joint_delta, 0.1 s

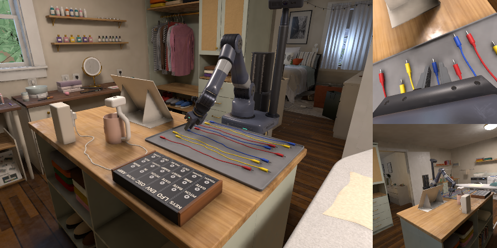R joints -7 45 86 -40 64 -55, 515 -72 29, -5 -58 -81, -100 9 0, 23. Torso joints 459. Base. Camera 1377 697 470, -69 -63 -34, -67 74 -1

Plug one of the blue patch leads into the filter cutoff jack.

R500505501498495504500
